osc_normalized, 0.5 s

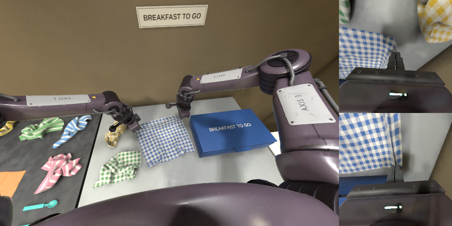R 554 -141 71, 14 3 -99, 98 14 14, 2. L 514 129 72, 22 -14 -97, 89 44 14, 2. Base. Head -8 52. Camera 131 -11 669, 61 -9 -79, -14 -99 0

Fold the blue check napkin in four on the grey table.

[0.238, 0.036, -0.242, 0.015, -0.067, 0.006, 1.00, 0.234, 0.032, -0.251, 0.077, -0.016, 0.162, 0.93, 0.000, 0.000, 0.000, 0.000, 0.000]
